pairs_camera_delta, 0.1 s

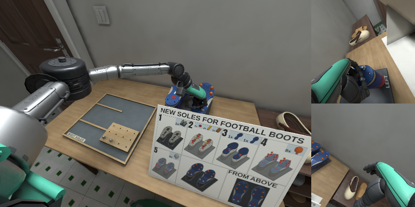R 462 -156 138, 3 71 70, 34 -67 66, 96, tips 15 -12 123, 21 106 124, 4 106 125, -13 107 122, -28 104 102. L 180 23 566, 4 71 71, -100 -2 8, 5, tips 18 -32 107, 18 -60 109, 7 -44 65, -9 -41 58, -21 -40 52. Base. Head 20 39. Camera 555, -4 -71 -70

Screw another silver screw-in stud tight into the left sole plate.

R: position x=+0 y=+0 z=+0 | L: position x=+0 y=+0 z=+0 rotation rx=-0.2 ry=-3.5 rz=-3.2 grip=+3 thumb thumb_x=+0 thumb_y=+3 thumb_z=+0 index index_x=+0 index_y=-2 index_z=+0 middle middle_x=+0 middle_y=+0 middle_z=+0 ring ring_x=+0 ring_y=+0 ring_z=+0 little little_x=+1 little_y=+1 little_z=+0 | base forward=+0 left=+0 turn_left=+0.0
